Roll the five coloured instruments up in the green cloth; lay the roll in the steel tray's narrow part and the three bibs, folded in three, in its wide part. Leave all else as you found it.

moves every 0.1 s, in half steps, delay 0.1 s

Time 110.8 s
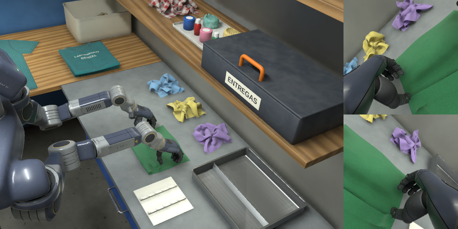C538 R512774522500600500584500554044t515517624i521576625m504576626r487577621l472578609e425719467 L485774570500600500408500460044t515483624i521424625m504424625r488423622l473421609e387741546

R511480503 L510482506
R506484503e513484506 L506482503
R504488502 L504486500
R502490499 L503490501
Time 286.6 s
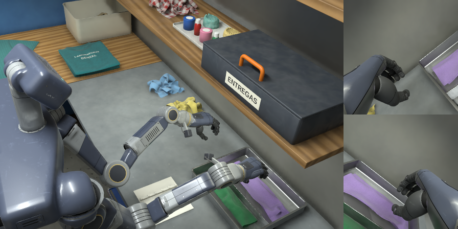C538 R586748480533590527571457556031t515524625i521570625m505570625r487570621l472572609e486748428 L553749537538591515415541466030t515476624i521431625m504431625r487430622l472428609e462736466

B496563501
B496566501
B496568500
B495569500
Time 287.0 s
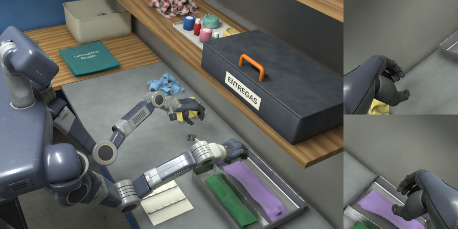C538 R572749504533590527571457556031t515524625i521570625m505570625r487570621l472572609e472748452 L539749561538591515416541466030t515476624i521431625m504431625r487430622l472428609e448736491

B495569501
B496569501
B496568500
B496566500
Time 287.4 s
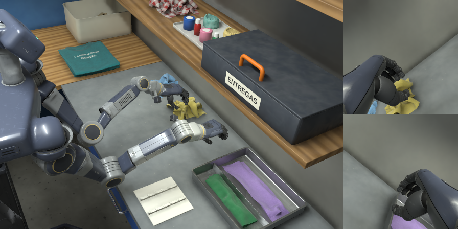C538 R554748535533590527571457556031t515524625i521570625m505570625r487570621l472572609e452748486 L521749592539591515416541466030t515476624i521431625m504431625r487430622l472428609e429736524

B496563501
B497559501
B497555500
B497551500
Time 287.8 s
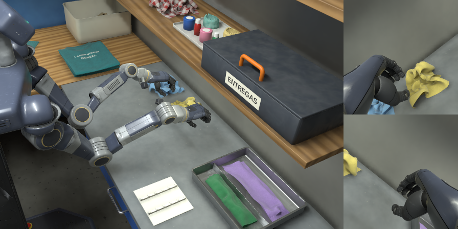C538 R541748557533590526571457556031t515524625i521570625m505570625r487570621l472572609e442748504 L508749614539591515416541466030t515476625i521431625m504431625r487430622l472428609e418736542

B497545500
B497539500
B498532500
B499525500
